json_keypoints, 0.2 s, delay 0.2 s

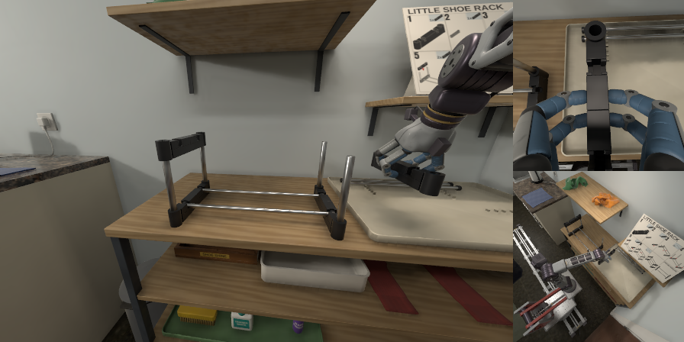R 798 -114 129, 49 0 -87, -1 -100 0, 21, tips 18 -19 130, 18 18 130, -18 18 130, -18 -18 130. Base. Head 7 18. Camera 327 201 271, 94 11 -31, 12 -99 0
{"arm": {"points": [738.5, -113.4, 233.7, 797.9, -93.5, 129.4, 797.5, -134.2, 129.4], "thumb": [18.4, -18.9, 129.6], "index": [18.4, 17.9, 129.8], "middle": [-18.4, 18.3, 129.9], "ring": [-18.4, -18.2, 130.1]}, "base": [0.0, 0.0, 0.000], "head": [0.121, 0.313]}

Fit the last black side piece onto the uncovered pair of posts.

{"arm": {"points": [733.3, -53.7, 307.1, 792.4, -40.8, 202.6, 792.2, -66.8, 202.6], "thumb": [18.4, -11.3, 126.3], "index": [18.4, 5.3, 123.4], "middle": [-18.4, 4.6, 123.3], "ring": [-18.4, -3.3, 122.5]}, "base": [0.0, 0.1, 0.000], "head": [0.118, 0.313]}
